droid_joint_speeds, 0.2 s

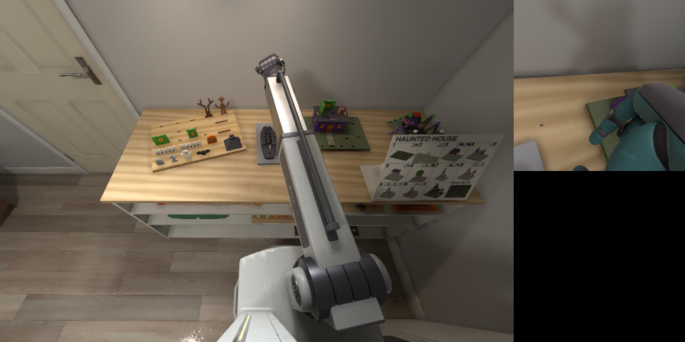R joints -10 96 220 -27 -83 63, 796 59 194, -9 9 -99, 59 -80 -12, 7, tips 21 27 122, 21 68 123, 5 29 74, -8 26 70, -17 29 63. Torso joints 613. Base. Head 0 57. Camera 24 171 799, 54 0 -84, 0 -100 0

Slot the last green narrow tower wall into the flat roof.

[-0.31, -0.06, -0.039, 0.01, 0.26, -0.28, 0.92, 0.000, 0.000, 0.000, 0.000, 0.000, 0.000, 0.000, 0.000, 0.000, 0.000, 0.000, 0.000, 0.000, 0.000, 0.000, 0.000, 0.000, 0.000, 0.00, 0.00, 0.00]
